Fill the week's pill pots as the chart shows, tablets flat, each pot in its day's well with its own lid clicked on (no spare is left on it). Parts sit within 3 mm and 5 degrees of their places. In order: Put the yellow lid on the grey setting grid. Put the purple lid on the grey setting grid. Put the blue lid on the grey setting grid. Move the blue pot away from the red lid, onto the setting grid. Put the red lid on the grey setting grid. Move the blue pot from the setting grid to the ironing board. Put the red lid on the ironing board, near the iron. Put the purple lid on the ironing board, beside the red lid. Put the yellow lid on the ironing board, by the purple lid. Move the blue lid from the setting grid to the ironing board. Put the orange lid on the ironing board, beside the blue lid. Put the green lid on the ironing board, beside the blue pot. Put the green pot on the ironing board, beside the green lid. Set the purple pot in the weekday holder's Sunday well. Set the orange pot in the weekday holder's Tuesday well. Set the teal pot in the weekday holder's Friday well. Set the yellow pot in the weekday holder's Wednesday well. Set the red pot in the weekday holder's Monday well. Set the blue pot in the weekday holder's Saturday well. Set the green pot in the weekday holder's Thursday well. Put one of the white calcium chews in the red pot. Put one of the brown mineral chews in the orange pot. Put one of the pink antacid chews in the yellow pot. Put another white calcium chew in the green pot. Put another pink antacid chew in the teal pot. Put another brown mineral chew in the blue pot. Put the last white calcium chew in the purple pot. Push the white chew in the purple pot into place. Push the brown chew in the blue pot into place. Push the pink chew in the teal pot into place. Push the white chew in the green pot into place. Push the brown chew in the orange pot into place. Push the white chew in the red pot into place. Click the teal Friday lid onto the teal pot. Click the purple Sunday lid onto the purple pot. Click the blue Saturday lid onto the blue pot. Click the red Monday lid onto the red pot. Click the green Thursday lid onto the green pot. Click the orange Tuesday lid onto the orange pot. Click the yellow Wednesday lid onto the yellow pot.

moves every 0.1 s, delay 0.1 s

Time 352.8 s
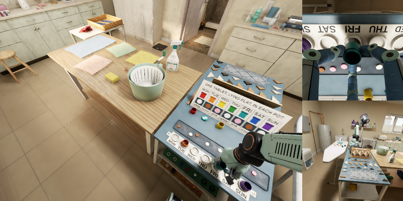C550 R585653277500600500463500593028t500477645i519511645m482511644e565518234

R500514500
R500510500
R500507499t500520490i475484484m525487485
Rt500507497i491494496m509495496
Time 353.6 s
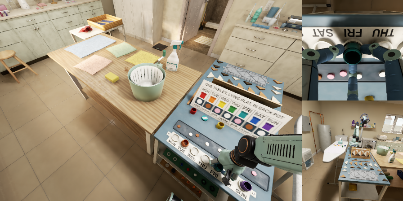C550 R585659277500600500464500593035t500473645i522513646m479513645e567521238

Ri506503501m493504501
Rt500497501
hold
hold
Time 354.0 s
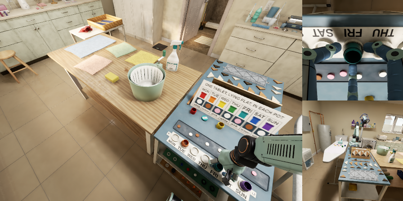C550 R585659277500600500464500593047t500468646i527516646m473516646e567521238

R500490500m499500501
R501480503i499500500
R508479514500498500500t500504499i495497499m504497499
R516483529500494500500t500501500i500500501m501499500
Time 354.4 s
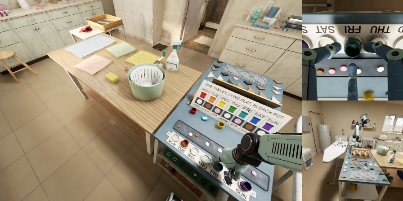C550 R587652280500600500462500593046t500469646i526515646m473516646e566519235

R520489541500487500500i501501500
R520492549500480500500
R519495552500476500500
R518497551501474500500
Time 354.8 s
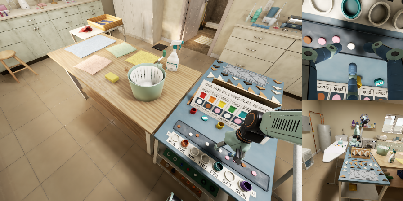C550 R595648300500600499438500579046t500469646i527516646m473515647e569525244

R518498550501473500500
R518499550501473500500
R519502550501474500500
R520503549501475500500
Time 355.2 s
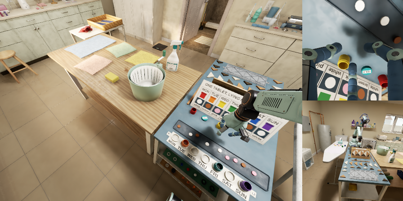C550 R603647322499600499412500547046t500469646i527516646m473515647e574537257

R518505541501481500500
R514505530501488499500
R508503516501494499500
R503501505
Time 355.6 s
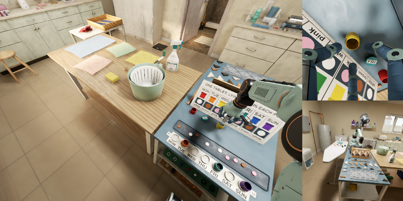C550 R609649335500600499404500528046t500469646i527516646m473515647e577548265

hold
R500500500
hold
R500502497
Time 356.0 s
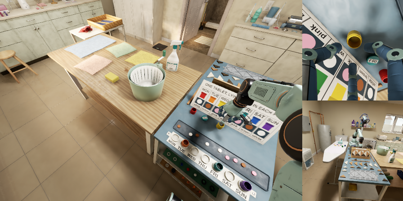C550 R609649336500600500404500528046t500469646i527516646m473515647e577548265

R500504494
R500506494
R500509495
R499514497
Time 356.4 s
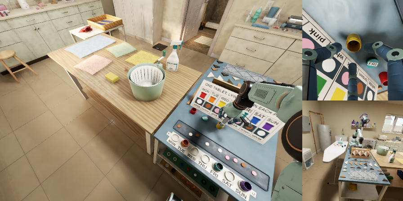C550 R609652333500600500404500528046t500469646i527516646m473515647e578547264

R500516499
R500515500
R500512500t500505500i496497500m504498500
R500509500i492495500
